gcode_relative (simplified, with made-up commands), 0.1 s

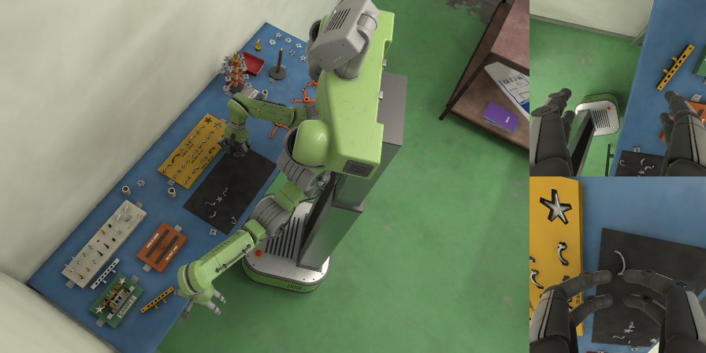R 337 -81 31, 3 19 -98, -99 13 0, 14, tips 18 -15 131, 18 15 131, -18 15 131, -18 -15 131. L 297 532 129, 0 0 -100, 98 -18 0, 126, tips 18 74 147, 18 -74 147, -18 -74 147, -18 74 147. Base. Camera 150 791 1505, 2 -47 -88, -97 -21 9

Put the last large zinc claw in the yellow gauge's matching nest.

T1 G91 G1 X-2.2 Y1.0 Z-0.4 A-0.2 B0.1 C0.6 S13.8
